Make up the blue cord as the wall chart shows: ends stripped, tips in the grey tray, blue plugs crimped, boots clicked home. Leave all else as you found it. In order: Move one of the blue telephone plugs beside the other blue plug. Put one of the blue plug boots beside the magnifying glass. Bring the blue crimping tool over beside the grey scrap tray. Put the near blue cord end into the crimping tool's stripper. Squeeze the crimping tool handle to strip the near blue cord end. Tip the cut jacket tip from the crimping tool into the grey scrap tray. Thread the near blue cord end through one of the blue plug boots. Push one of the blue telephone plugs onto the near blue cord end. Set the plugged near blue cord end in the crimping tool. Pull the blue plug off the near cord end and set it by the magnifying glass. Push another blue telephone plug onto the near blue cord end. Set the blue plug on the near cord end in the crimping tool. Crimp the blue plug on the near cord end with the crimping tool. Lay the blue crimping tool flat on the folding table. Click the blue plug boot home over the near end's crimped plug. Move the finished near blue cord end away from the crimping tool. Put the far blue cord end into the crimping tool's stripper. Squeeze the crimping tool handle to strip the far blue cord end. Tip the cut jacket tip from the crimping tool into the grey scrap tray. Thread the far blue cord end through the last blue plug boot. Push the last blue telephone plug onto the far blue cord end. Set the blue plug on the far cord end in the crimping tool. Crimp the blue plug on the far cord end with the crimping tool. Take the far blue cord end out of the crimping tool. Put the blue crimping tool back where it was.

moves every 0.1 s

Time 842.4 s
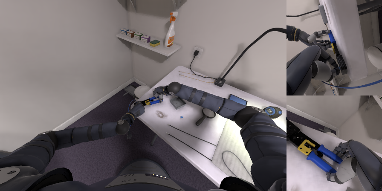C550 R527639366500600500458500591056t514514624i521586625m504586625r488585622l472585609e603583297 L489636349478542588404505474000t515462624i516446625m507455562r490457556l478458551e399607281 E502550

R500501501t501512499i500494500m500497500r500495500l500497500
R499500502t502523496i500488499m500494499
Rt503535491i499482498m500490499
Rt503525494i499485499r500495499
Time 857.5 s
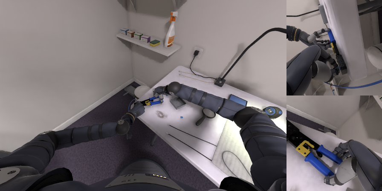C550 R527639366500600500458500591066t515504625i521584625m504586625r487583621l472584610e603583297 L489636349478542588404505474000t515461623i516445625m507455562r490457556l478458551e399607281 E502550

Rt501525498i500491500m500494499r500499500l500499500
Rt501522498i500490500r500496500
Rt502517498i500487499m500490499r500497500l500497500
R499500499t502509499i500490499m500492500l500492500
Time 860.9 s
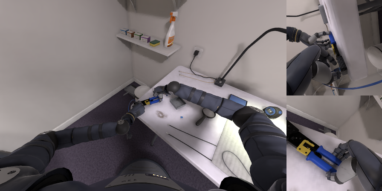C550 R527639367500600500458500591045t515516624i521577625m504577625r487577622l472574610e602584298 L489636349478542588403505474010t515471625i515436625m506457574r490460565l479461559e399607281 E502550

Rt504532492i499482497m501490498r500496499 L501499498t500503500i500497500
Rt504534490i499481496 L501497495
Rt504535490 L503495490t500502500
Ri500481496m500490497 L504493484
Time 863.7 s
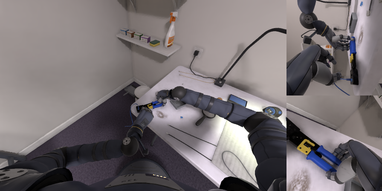C550 R532639358500600500458500591044t515517624i520577625m504577625r487575621l472574610e609584291 L501624328484554583419541458014t515474625i515433625m507457574r490460566l479461560e410621269 E502550

R500498500500500499500 L505499501499498495500
R500497500499500498500 L510498503499497489500
R499496501496500497500 L513498503499496487500
R499496503492500497500 L513498503498496488500e515507498
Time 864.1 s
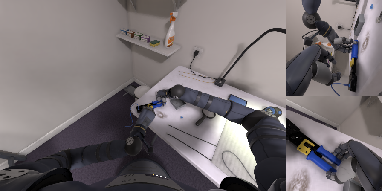C550 R532638358504600495459506591045t515517624i520577625m504577625r487575621l472574610e608583293 L506623329488557581429552453014t515474625i515433625m507457574r490460566l479461560e414623267 E502550

R498496503490500497500 L512498504498496488500e515506499
R498497503489500496500 L511499506499496488500e515506497
R499498504488500496500 L512500505499496488500e515507495
R499497504488500496500 L512500505499496488500e515506496
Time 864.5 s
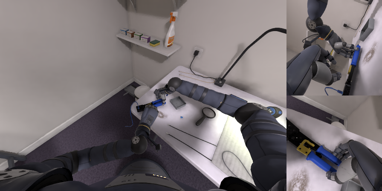C550 R532637359508598481460521589045t515517624i520577625m504577625r487575621l472574610e602580299 L510623331493560579440561448014t515474625i515433625m507457574r490460566l479461560e421626266 E502550

R498497504488500496500 L511500506498496487500
R498497504489500497500 L510501507498496487500
R499498504490500497500t500534490i501481496 L510502507499496488500
R499498503491500497500 L509503508499496488500
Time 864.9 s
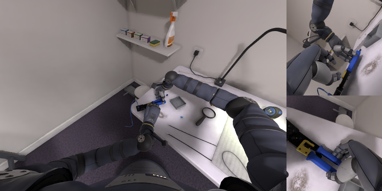C550 R531637360514592463462540583044t514517624i521577625m504577625r488575621l472574610e595578304 L516624335501563578458571443014t515474625i515433625m507457574r490460566l479461560e427628264 E502550

R499498502493500498500 L508504508498496488500
R499498501496500499500 L507505509498496488500
R499499501497500499500 L506505509499495488500
R499499501497500499500 L506506509499496488500
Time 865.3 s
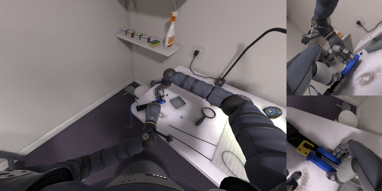C550 R531636361516589457463546581044t514517624i522577625m505577625r488576621l472574610e591577307 L519626339508564576476575439014t515474625i515433625m507457574r490460566l479461560e433630262 E502550

R500499500e498496502 L504507510498496488500e508501500
Re501496501 L502507510499496488500
L501504505499497493500
L500502501
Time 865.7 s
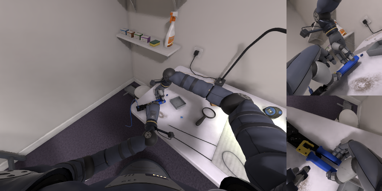C550 R531636360516588456463547580044t514517624i522577625m505577625r488576621l472574610e591576308 L520629342513564575489576436014t515474625i515433625m507457574r490460566l479461560e436630261 E502550

L500500500500500500500
hold
hold
hold
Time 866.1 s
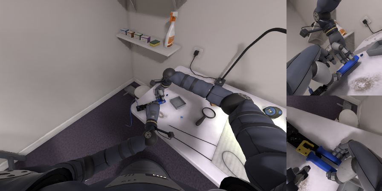C550 R531636361516588456463547580044t514517624i522577625m505577625r488576621l472574610e591576308 L520629342513564575489577437014t515474625i515433625m507457574r490460566l479461560e436630261 E502550

L500499499
Rt502534490
hold
hold
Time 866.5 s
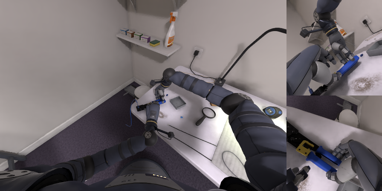C550 R531636361516588456463547580044t514517624i522577625m505577625r488576621l472574610e591576308 L520629342513564576489577437014t515474625i515433625m507457574r490460566l479461560e436630261 E502550

hold
hold
hold
hold
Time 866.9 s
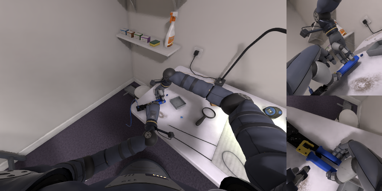C550 R531636361516588456463547580044t514517624i522577625m505577625r488576621l472574610e591576308 L520629342513564575489577437014t515474625i515433625m507457574r490460566l479461560e436630261 E502550

hold
hold
hold
hold
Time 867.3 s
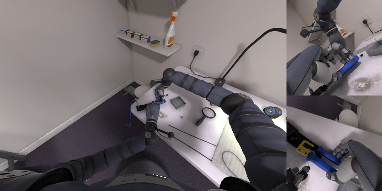C550 R531636361516588456463547580044t514517624i522577625m505577625r488576621l472574610e591576308 L520629342513564575489577437014t515474625i515433625m507457574r490460566l479461560e436630261 E502550

hold
hold
hold
hold
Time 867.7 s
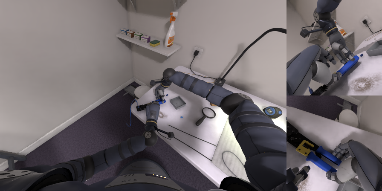C550 R531636361516588456463547580044t514517624i522577625m505577625r488576621l472574610e591576308 L520629342513564576489577437014t515474625i515433625m507457574r490460566l479461560e436630261 E502550

Rt503534490i499481496
hold
hold
hold
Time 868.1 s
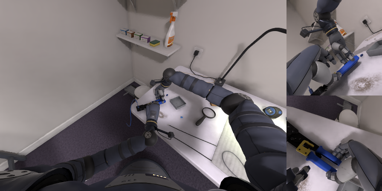C550 R531636361516588456463547580045t515517624i521577625m505577625r488576621l472574610e591576308 L520629342513564576489577437014t515474625i515433625m507457574r490460566l479461560e436630261 E502550

hold
hold
hold
hold
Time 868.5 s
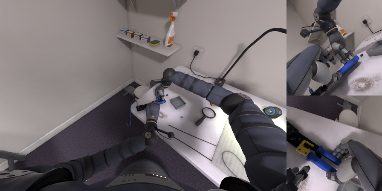C550 R531636361516588456463547580045t515517624i521577625m505577625r488576621l472574610e591576308 L520629342513564576489577437014t515474625i515433625m507457574r490460566l479461560e436630261 E502550

hold
hold
L502506508
L505511515
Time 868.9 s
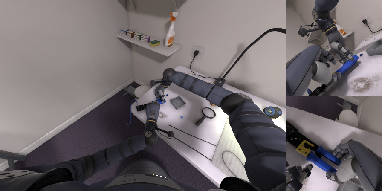C550 R531636361516588456463547580045t515517624i521577625m505577625r488576621l472574610e591576308 L521630343513564576489577437014t515474625i515433625m507457574r490460566l479461560e437630262 E502550

L504512516
L502510513
L502508510
L501506507
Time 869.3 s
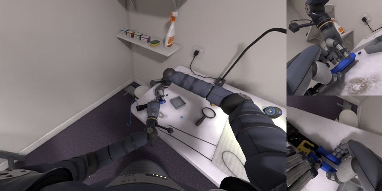C550 R531636361516588456463547580045t515517624i521577625m505577625r488576621l472574610e591576308 L522635350513564576489577437014t515474625i515433625m507457574r490460566l479461560e439630265 E502550

hold
hold
Rt504534490m500488496 L500500500
hold
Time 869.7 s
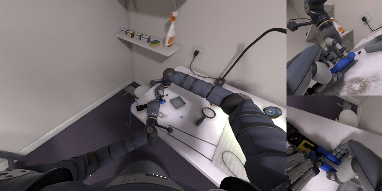C550 R531636361516588456463547580044t515517624i521577625m505577625r488576621l472574610e591576308 L522635350513564576489577437014t515474625i515433625m507457574r490460566l479461560e439629265 E502550

R500500500t503526494i499485498m500491498r500498500
R500500498t500509499i500495500m500497500r500499500
R501500496t499499500i500501500m500501500r500501500l500501500
R501500497t499498500i500502500m500502500r500502500l500503500
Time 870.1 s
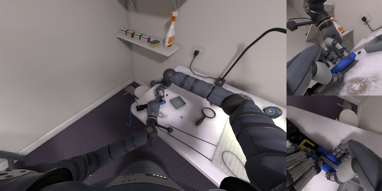C550 R531636360516588456463547580050t516514625i521579626m505579625r488577621l472574610e592576307 L522635350513564576489577437014t515474625i515433625m507457574r490460566l479461560e439629265 E502550

Rt499498500i500503500m500503500r500504500l500504500
Rt499498500i500502500m500503500r500504500l500505500
Rt499496499i500505499m500505499r500507500l500509500
Rt499498499i500505499m500505499r500507500
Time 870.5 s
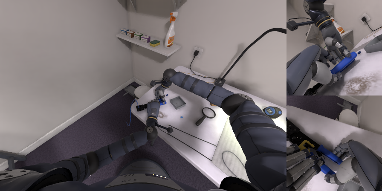C550 R531636360516588456463547580062t515508624i521585625m504585625r488584621l472583610e592576307 L522635350513564575489577437015t516475625i515433625m507457574r490460566l479461560e439629265 E502550

Rm500504500
Rt500502500i500501500m500501500r500501500 Lt499498499
Rt500505501i500497501r500494500l501497500
R501499498t500504501i500498501r500495501l501498500
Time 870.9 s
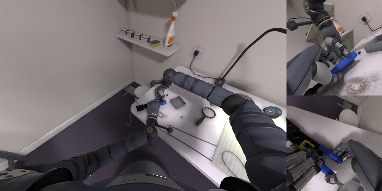C550 R531636360516588456463547580062t515509624i521586625m504587625r487584621l472583610e592576307 L522635350513564575489577437015t515475624i515433625m507457574r490460566l479461560e439629265 E502550

R503497494t500498501i500502501m500503501r500502501l500504499 Lt499497499
R504496493t500492500i500507500m500506501r500509500l500511498
Rt500490499i500507499m500507500r500510500l500508498
Ri500505499r500507499l500506498
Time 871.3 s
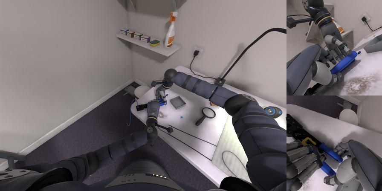C550 R532635358516588456463547580077t515501624i521594625m504594625r487593622l473592608e594576306 L522635350513564576489577437015t515474624i515433625m507457574r490460566l479461560e439629265 E502550

Ri500503500 Lt499497500
Rt500499500i500501500
Lt499497500
Ri500499500
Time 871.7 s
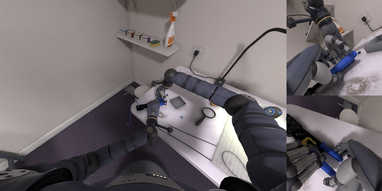C550 R532635358516588456463547580080t515500624i521595625m504595625r487595621l473593608e594576306 L522635350513564576489577437014t515474624i515433625m507457574r490460566l479461560e439629265 E502550

R499497501
R498492503
R497486507
R496480510 Lt500497500
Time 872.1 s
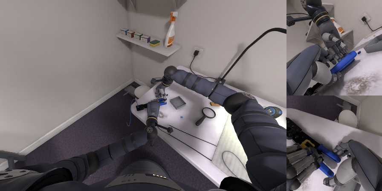C550 R531631360516588456463547580079t515500624i521594625m504595625r487595621l473593608e593574307 L522635350513564576489577437014t514473624i515433625m507457574r490460566l479461560e439629265 E502550

R496477511
R495475512
R498478511502497502500 Lt500498499
R502483510505491505500
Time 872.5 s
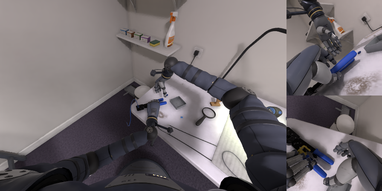C550 R530621365516590458459544580079t515500624i521594625m504595625r487595621l473593608e590570310 L522635350513564576489577437013t515473624i515433625m507457574r490460566l479461560e439629265 E502550

R507488509506487507500 Lt500499499
R509490509506486507500
R509492509506486508500
R510494509506486508500
